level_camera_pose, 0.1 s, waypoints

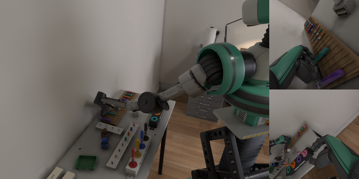R 283 736 1154, -71 30 -64, -51 40 76, 26, tips 15 27 124, 24 67 125, 6 68 125, -10 40 67, -21 39 60. L -186 835 1034, -28 95 13, -39 0 -92, 13, tips 18 -27 106, 17 -67 108, 6 -43 75, -10 -40 66, -22 -39 60. Base. Camera 840, 0 54 84, 100 0 0
R571684538429530436449540576026t500500500i500500500m500500500r500500500l500500500 L453709509472595513461500408013t500500500i500500500m500500500r500500500l500500500 B500500500

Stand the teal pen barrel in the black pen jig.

R571684538429531437449539577026l500499499 L453709509471595512462500408011t500498500i500503500l500500499
